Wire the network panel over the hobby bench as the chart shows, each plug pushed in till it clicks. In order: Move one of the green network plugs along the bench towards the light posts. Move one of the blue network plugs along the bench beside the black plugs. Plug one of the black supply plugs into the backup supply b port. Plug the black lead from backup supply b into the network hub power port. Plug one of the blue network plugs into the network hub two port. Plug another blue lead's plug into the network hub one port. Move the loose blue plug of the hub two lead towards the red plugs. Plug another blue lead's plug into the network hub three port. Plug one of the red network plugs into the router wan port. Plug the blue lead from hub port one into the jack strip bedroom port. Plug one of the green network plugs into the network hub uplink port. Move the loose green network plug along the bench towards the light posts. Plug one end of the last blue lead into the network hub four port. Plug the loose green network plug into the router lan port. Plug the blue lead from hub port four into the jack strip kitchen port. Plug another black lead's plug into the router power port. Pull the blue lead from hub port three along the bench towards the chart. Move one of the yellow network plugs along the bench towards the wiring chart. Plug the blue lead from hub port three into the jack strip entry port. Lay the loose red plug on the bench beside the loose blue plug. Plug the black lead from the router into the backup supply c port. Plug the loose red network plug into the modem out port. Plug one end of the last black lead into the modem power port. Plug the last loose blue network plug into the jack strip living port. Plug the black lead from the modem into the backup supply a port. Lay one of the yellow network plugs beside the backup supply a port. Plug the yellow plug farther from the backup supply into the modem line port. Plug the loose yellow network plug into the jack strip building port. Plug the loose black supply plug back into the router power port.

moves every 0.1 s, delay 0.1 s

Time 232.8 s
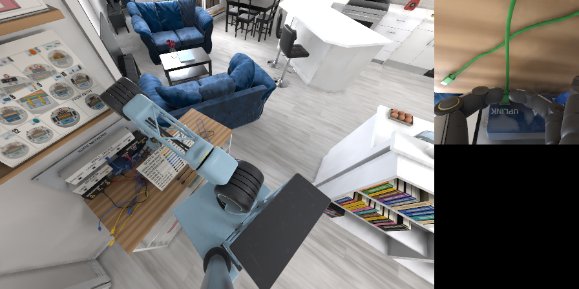C557 R371753413462591519447495415008t500483657i530621660m500514660r470626655e419585358

Ri500505495
Ri500505495
R495500502i500505495
R494500503499500501500
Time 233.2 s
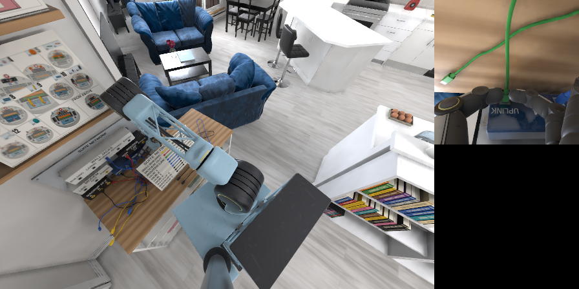C557 R371753413462590519447495415008t500483657i530622659m500514660r470626655e419585358

R492500504
R492500504
R491500505
R490500506
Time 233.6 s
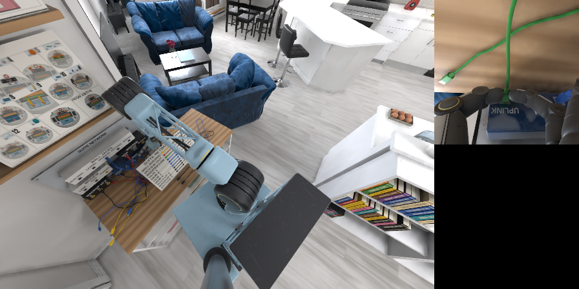C557 R370753414461590518448494415008t500483657i530624658m500514659r470626655e420586359

R491500506
hold
R494501504
hold
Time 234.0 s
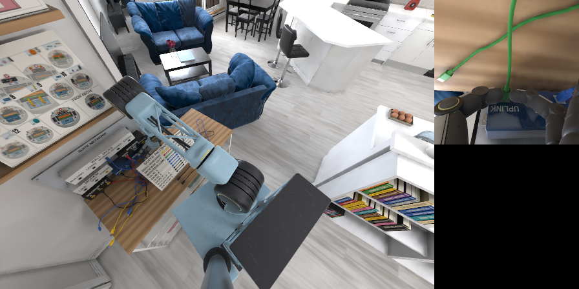C557 R369753414461590518448494415009t500482657i530625656m500514659r470626655e420586360

hold
R498501501500501500500t500497501i500499501m500505501r500499501
R501499498500500500500t500496501m500506501
R502494498t500496501i500501499m500507501
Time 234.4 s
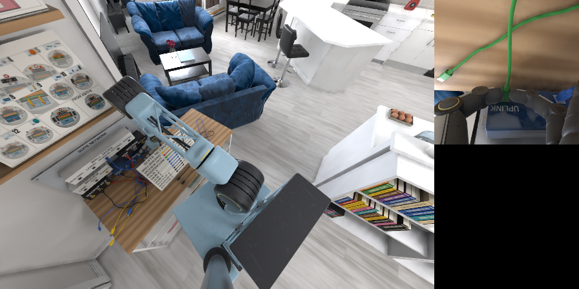C557 R369753413461590517449494414013t500481657i530624657m500517659r470625656e421585359

R504489500t500497501i500501499m500503501
R511484509501501499500t500499500m500500501
R519481520503499497500m500498500
R528483534504498496500t500501500
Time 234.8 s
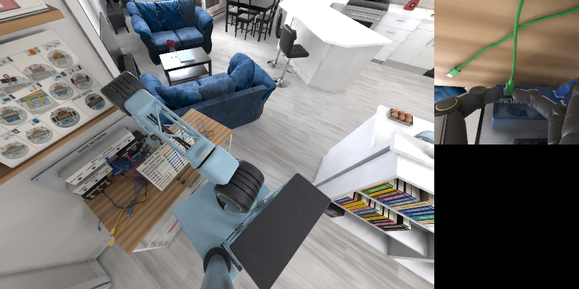C557 R374747417462591519449497414018t500478658i530623658m500519660r470625656e424579360

R535486545505497495500
R539487550506498494500
R541486550507500494500
R542487548507509494500
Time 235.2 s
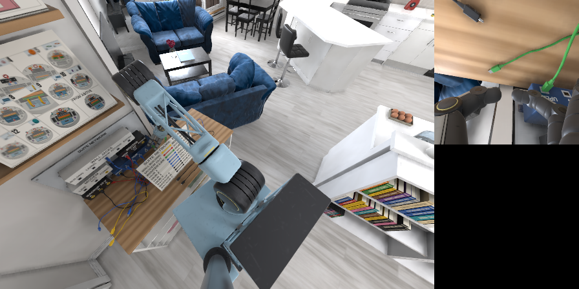C557 R390741438469591526452509413016t500479658i530623658m500519660r470625656e432575369

R541489544507519494500
R535492531505529495500
R528494516503535496500
R521497505501538497500
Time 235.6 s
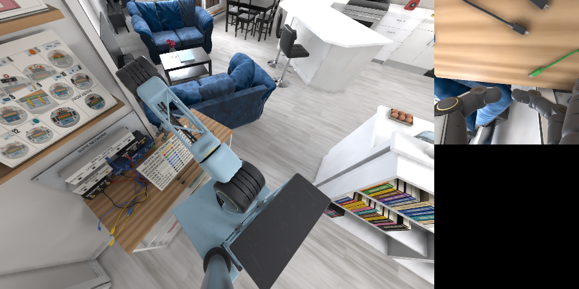C557 R407737452489591541424518438016t500479658i530623658m500518660r470625656e435574370

R515500498500539498500
R510503493499539499500
R505506490499539500500
R503507488499539502500
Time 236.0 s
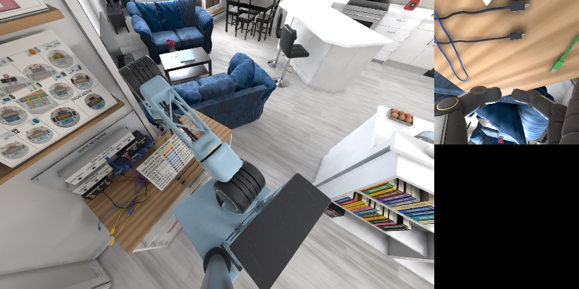C557 R412738451513591539402519490016t500479658i530623658m500518660r470625656e435576372

R502507488498538503500e499514507
R501507488498538503500e501514508
R500507487499538503500e499515507
R498507488500538503500
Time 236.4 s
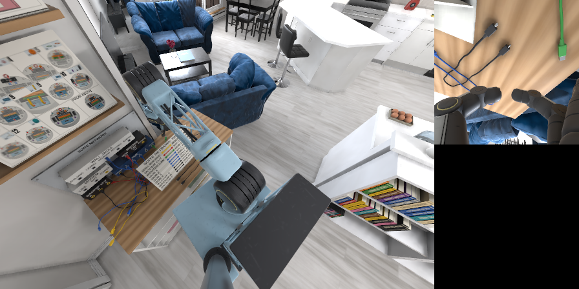C557 R413741445528593525412514545016t500479658i530623658m500518660r470625656e434582374

R497506488500538504500
R497506489501538504500
R497506491502537504500
R496507492502537504500
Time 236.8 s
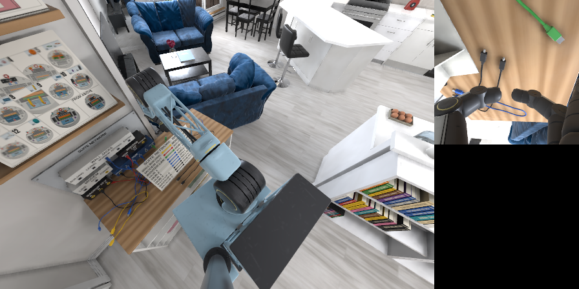C557 R412744440532594509451508587016t500479658i530623658m500518660r470625656e433588376

R496505494502538503500
R496505495503538503500
R494506496503538502500
R494506498503538501500
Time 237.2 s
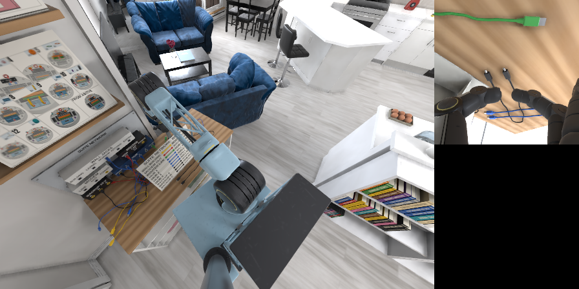C557 R410746437530595495506503600016t500479658i530623658m500518660r470625656e432593378

R494506499503538501500
R493506501503537501500
R493505502503537500500
R493506503503538499500
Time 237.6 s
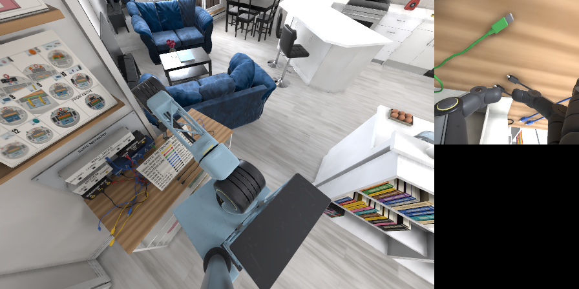C557 R407749437523596484560499580016t500479658i530623658m500518660r470625656e432599379

R492505505502538499500e505512507
R492506505502538499500e505513508
R492505506501538498500e504513506
R490504508501538498500e505513508
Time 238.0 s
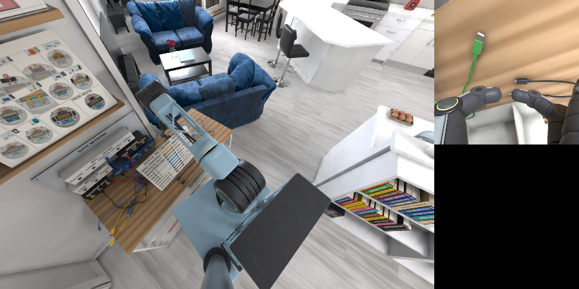C557 R403751439514596476594495534016t500479658i530623658m500518660r470625656e433605382

R489505508500538499500e506513509
R486504509499538499500
R481503508499537499500
R473501507498534499500
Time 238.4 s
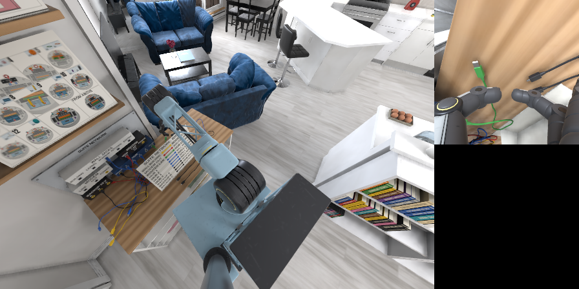C557 R396753443501596471597492477016t500479658i530623658m500518660r470625656e435611384

R469499505497530500500
R475501503498524501500
R484502503499519501500
R493504501500513501500
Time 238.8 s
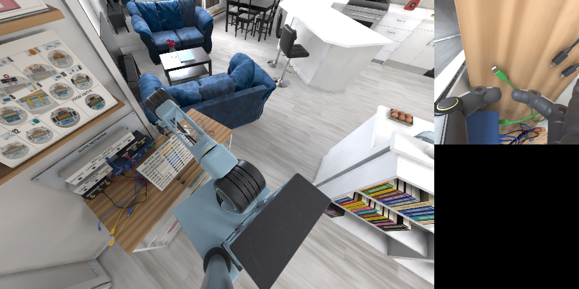C557 R385753444490595470581490443016t500479658i530623658m500518660r470625656e435616385

R498504501500508501500
R500502500500504500500
hold
hold
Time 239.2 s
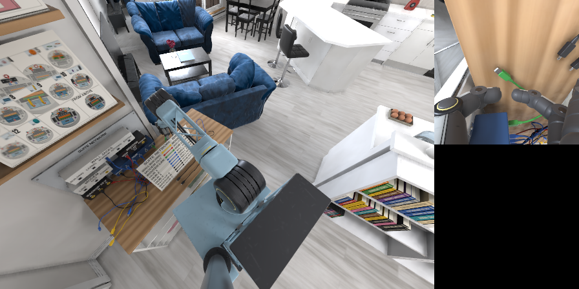C557 R384754445487595471577491436016t500479658i530623658m500518660r470625656e435616385

hold
R500504499500500499500t500496500m500504500
R500510497500500498500t500493500m500507500
R500516495500499497500t500491500m500509500
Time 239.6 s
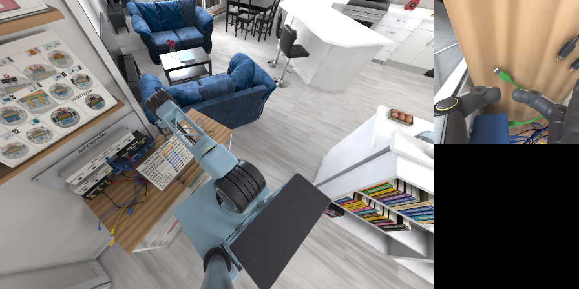C557 R385756444489595470576489436022t500477658i530623658m500521660r470625656e435618385

R500518496500499497500
R500519496500500497500
R500518498
R500513499500500499500
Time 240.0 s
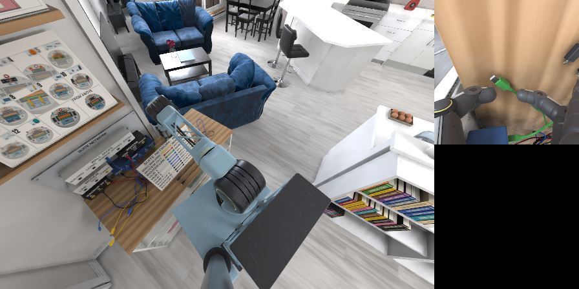C557 R385764442493595470576486437034t500470658i530623658m500528660r470625656e434626384

R501508500
hold
R500501500
hold
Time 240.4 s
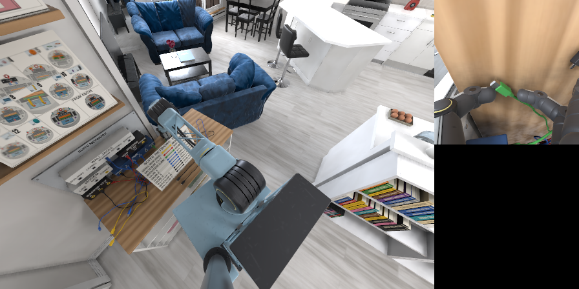C557 R385766443493595470576486437034t500471657i530623658m500528660r470625656e434629384

hold
R500502499t500503501i500501499m500498500
R500503499t500506501m500495500
Rm500495500
R501502498i500502498m500495500
Rm500495500
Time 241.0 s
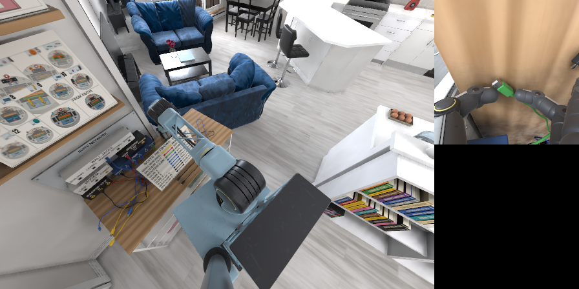C557 R384767442493595471576486437024t500476657i530623659m500523660r470625656e434628384

R501502499t500501501m500495500
Rt500502500m500495500
R501502499t500503500m500500499
Rt500500499i500502498m500497498r500499501
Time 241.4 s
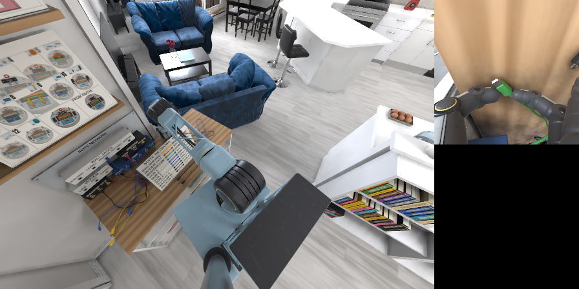C557 R384767442493595471576486437019t500477658i530622659m500519660r470625656e434628384

Rt500502498i500499501m500493496r500494505
Rt500504498i500495504m500489495r500493506
Ri500492506r500493506
Rt500506498i500491507m500492497r500492506
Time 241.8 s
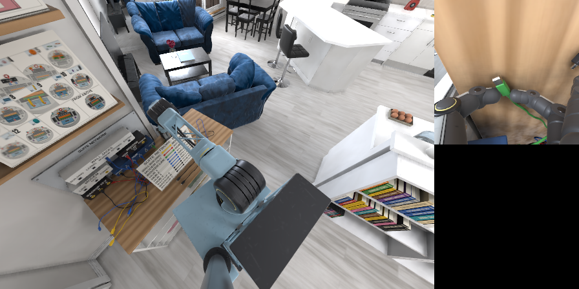C557 R385767442493595470576486437013t500478656i530617664m500515658r470619662e434629384

Ri500492506r500492506
R500500500t500507498i500492505m500492498r500492506
R500499500i500495503m500491497r500492505
Ri500496503r500492505
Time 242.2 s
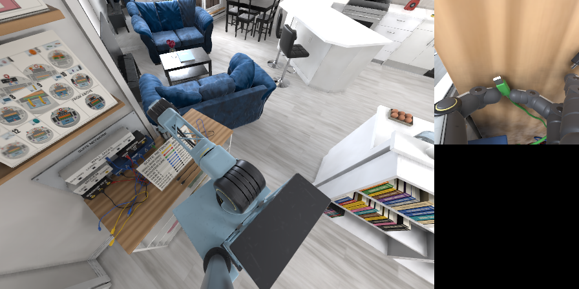C557 R384767442493595470576486437012t500480657i530607670m500515659r470609669e434629384

Rt500507497i500494503m500490496r500492505
Ri500496502r500492504
Ri500501499
R501500500
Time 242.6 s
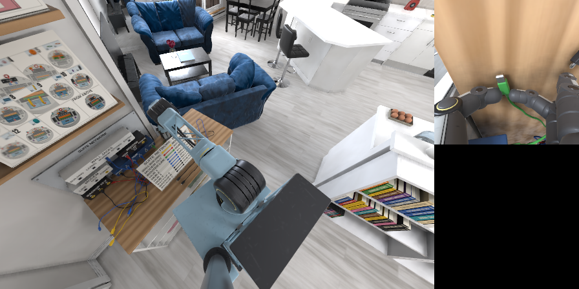C557 R385766442493595470576486437010t500481657i530602674m500514659r470599674e433629384

R501496501t500507497m500490496r500496502
R503490503500499500500
R512487509500497499500m500492497r500496502
R521487516500496498500t500504499m500496499
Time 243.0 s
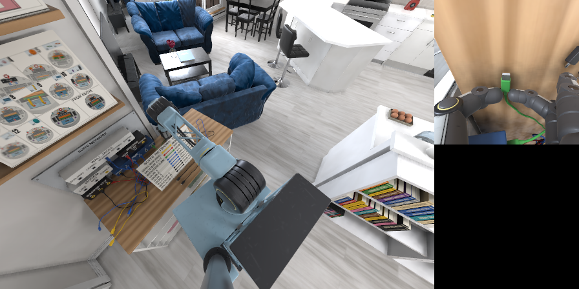C557 R387763444495595470578485439008t500482657i530603673m500513659r470596676e434626384

R527491522501495497500t500503499m500497499r500499500
R530495523501495497500i500506496r500501499
R531499523502495497500m500496498r500502499
R530501522502494497500
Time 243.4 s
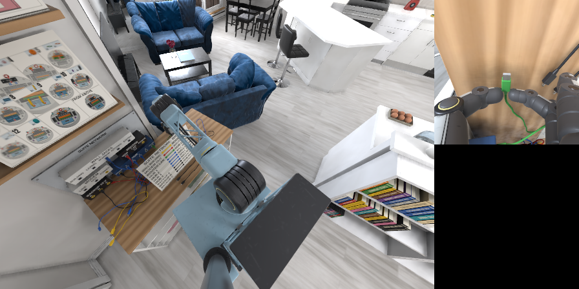C557 R400761453501596472581483444008t500482657i530604673m500513660r470595676e439626388

R526507518502495497500
R521512514501497497500t500503498i500504497m500494497
R512513508501498498500t500504498m500493497r500499500
R504510503t500502498m500496498
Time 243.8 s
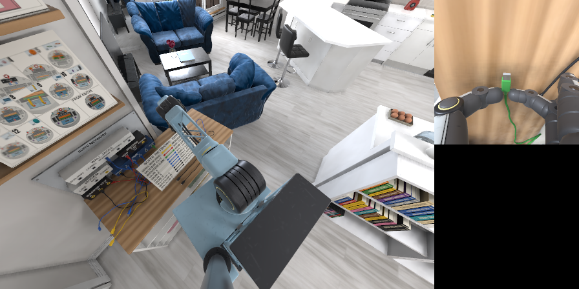C557 R409765460506596473584481449008t500482657i530603673m500513660r470596676e442632391

R501505500
Ri500506496r500501500
hold
R500501500
Rt500502499i500504498
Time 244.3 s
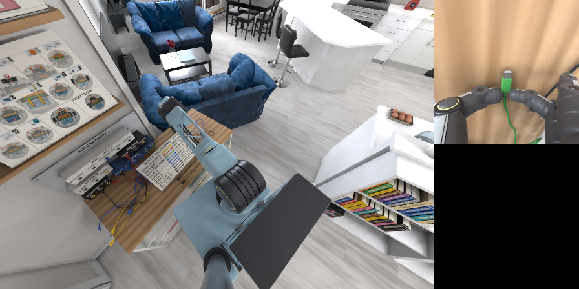C557 R409766460506596474584481449008t500482657i530604673m500513660r470597676e442633391

Rt500501500i500501500m500499500
Rt500499500i500499501m500501500
hold
Rt500498500m500501500
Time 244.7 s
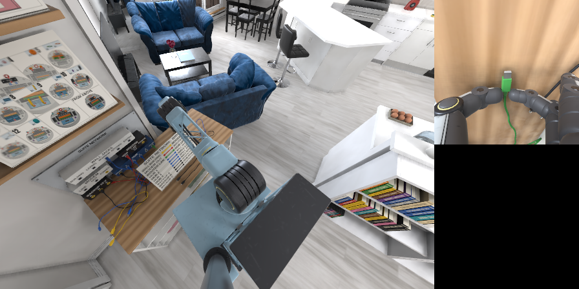C557 R409766460506596474584481449009t500482657i530604673m500514660r470596676e442633391

Rt500498500m500502500
Rt500496500i500503498m500505500r500503498
Rm500506500
Rt500498500i500509494r500511494
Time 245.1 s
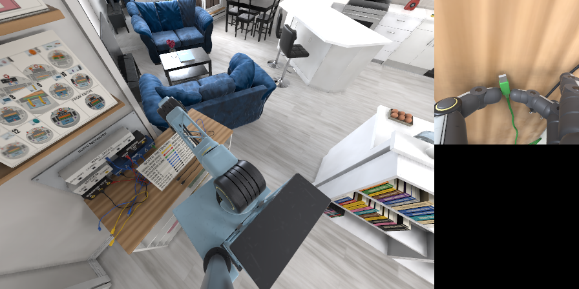C557 R409766460506596474584481449016t500478657i530605672m500518660r470598674e443633391

Ri500512491m500502500r500518490
Rt500500501i500511492r500519488
Ri500510492r500515489
R501498500i500509493r500506495
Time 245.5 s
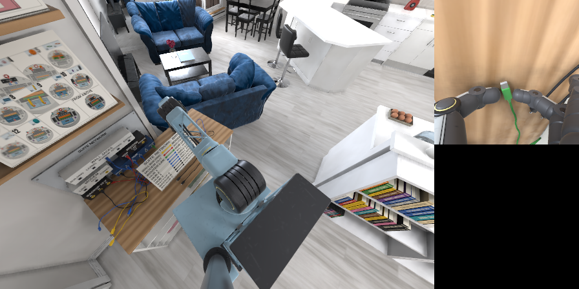C557 R409766460506596474584481449019t500478657i530618663m500520660r470617664e443633391

R503491499r500508493
R509484497499499500500i500504496r500505496
R526480493498496501500r500505496
R545480489496492503500
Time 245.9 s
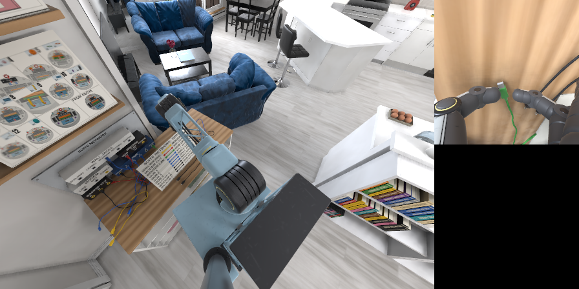C557 R415760458506596473585481451019t500478658i530623658m500520660r470623659e443623391

R557484485495488504500
R561490482495485505500r500502498
R561494480495484505500
R562495480495485504500
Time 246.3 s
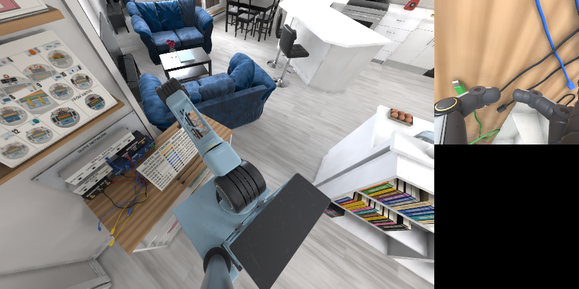C557 R440755451505595468594485471019t500478658i530624657m500520660r470623659e452605396

R562496480495485504500
R562497480495486504500
R561498479495486503500r500503497
R559498480496486503500
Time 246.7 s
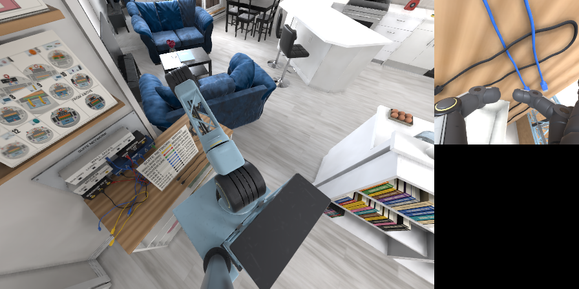C557 R466754442506593463599491493019t500478658i530624657m500520660r470623659e464595401

R552499482496488503500
R543500485497491502500
R529502489498494501500
R517502494499496500500
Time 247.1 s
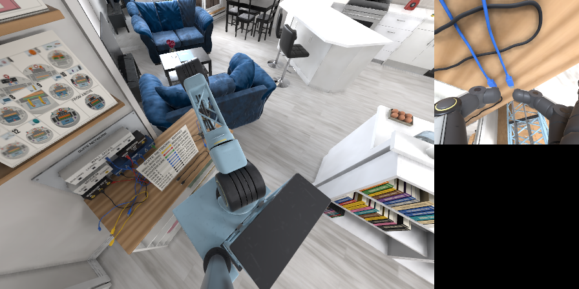C557 R485754435508592460600495507019t500478658i530624657m500520660r470622659e473591404

R507501497
hold
R500500500
hold
R500501500t500499500m500501500
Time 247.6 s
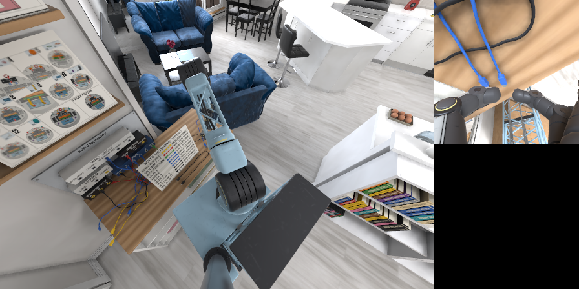C557 R487755434509591460599494509019t500478658i530624657m500520660r470622659e474591405

R499504499499502500500
R498509497499504500500
R497515495500505500500
R497519494500505500500
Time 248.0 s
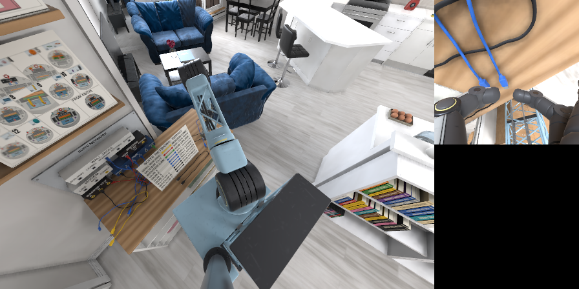C557 R486758433507591459600494504021t500477658i530624657m500521660r470622659e474594406

R497519496500504500500
R498517498500503500500
R499513499
R500508499
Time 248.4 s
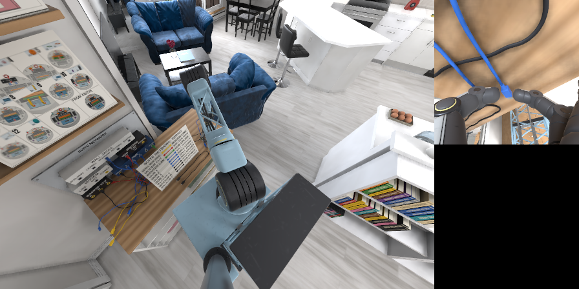C557 R485765432505591458600494500021t500477658i530624657m500521660r470622659e475599407

R500505499
R500504500
hold
Ri500499501
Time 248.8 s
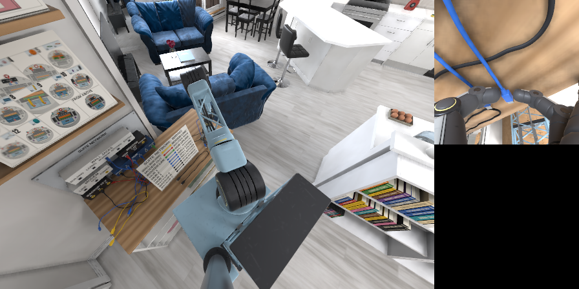C557 R485767432505591459600494500020t500477657i530625657m500521660r470622659e475602408

Rt500499501
Ri500498502
hold
Rt500502501i500500501m500497500r500502498
Rt500504501m500495500
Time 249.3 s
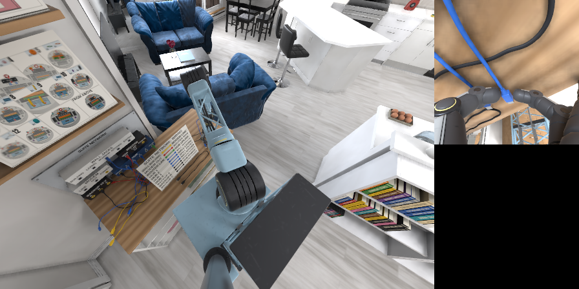C557 R485767432505591459600494500020t500478657i530625657m500521660r470622659e475601407

Rt500504501
Rt500504501m500495500
Rt500503501m500495500
Rt500503500m500495500
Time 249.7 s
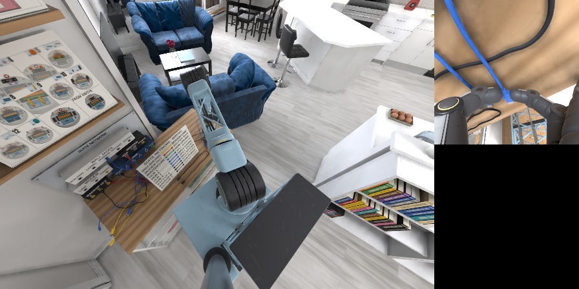C557 R485767432505591459600494500011t500481658i530624657m500515660r470621660e475601407

Rt500504498i500499501m500491496r500502498
Rt500511494i500496503m500481488r500499501
Rt500517490i500492507m500473481r500495504
Rr500492506
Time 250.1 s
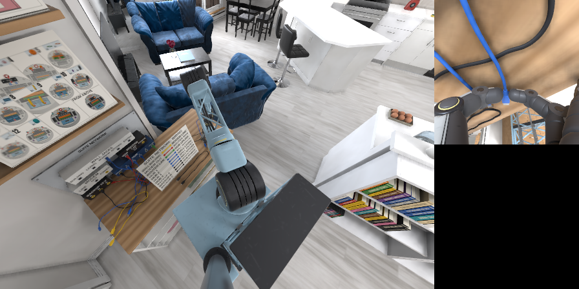C557 R485767432505591459600494500008t500482657i530623658m500513660r470619662e474601407

Rr500492506
R500503499t500517490i500490508r500492506
R500503499i500490508r500492505
hold
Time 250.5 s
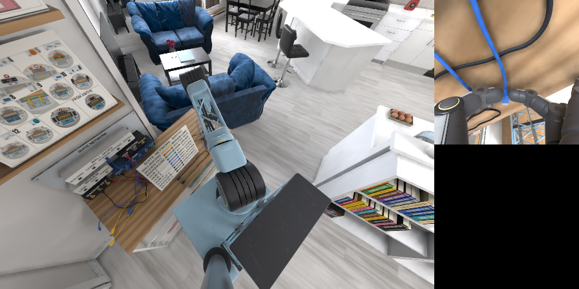C557 R485767432506591459600493500007t500482658i530621660m500513660r470609669e474601407

hold
Ri500490508r500495503
Rr500494503
hold
Ri500489508
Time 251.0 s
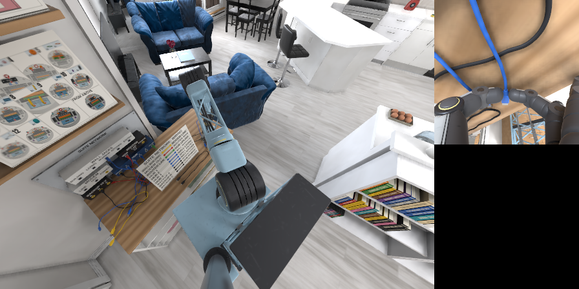C557 R485767432507591459600492500007t500482658i530620662m500513660r470599674e473601407

Rr500496502
R500502499
R500500499i500492506r500496501
R499496499
R499490499
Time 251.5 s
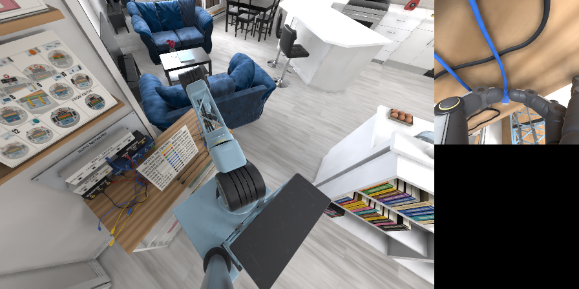C557 R485766432507591459600493500007t500483658i530617664m500513660r470595676e473601406

R500485499i500492506m500474482
R500480499t500514492i500492505m500477486r500498501
R500481500t500511494i500492505m500482490r500495502
R500490500t500508496i500493504m500487493r500496502
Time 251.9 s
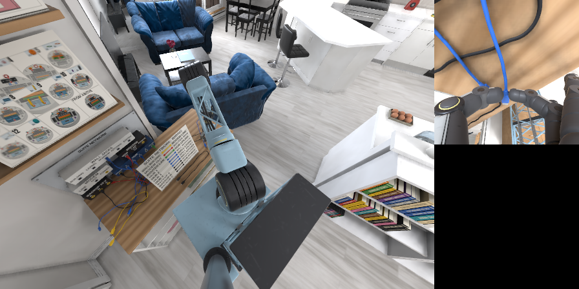C557 R485759432505591459600494500007t500483658i530606671m500513661r470593677e474594405

Ri500494503r500499501
Rt500508495m500487492r500502500
Ri500496502r500502499
Ri500506496r500505498
Ri500515490r500516492
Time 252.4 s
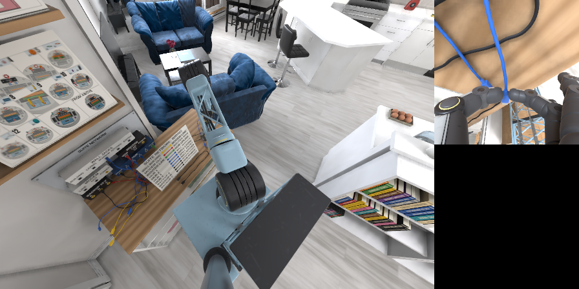C557 R485758432505591459600494500007t500483658i530600674m500513661r470593677e474594405

Ri500515490r500516491
Ri500515490r500515491
Ri500512491r500515490
Ri500510492r500515489
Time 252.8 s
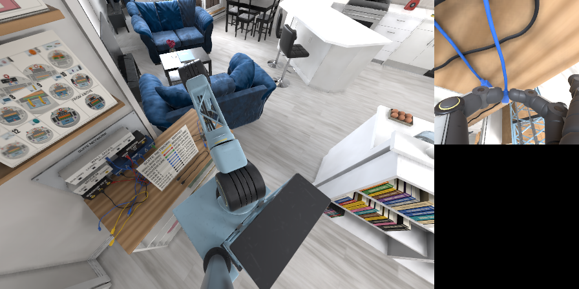C557 R485758432505591459600494500007t500483658i530616664m500513661r470609669e474594405

Rr500512490
Ri500505495
Ri500502497r500505495
hold
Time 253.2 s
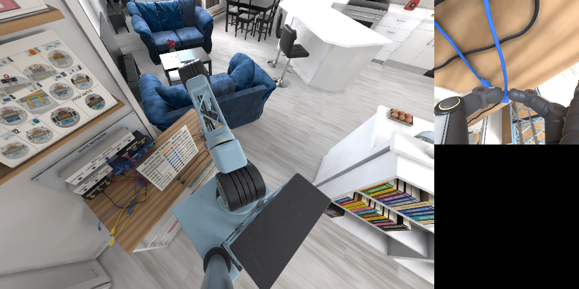C557 R485758432505591459600494500007t500483658i530625657m500513661r470622659e474594405

hold
R500495502501498500500
R499488504502495500500
R498478507502489500500
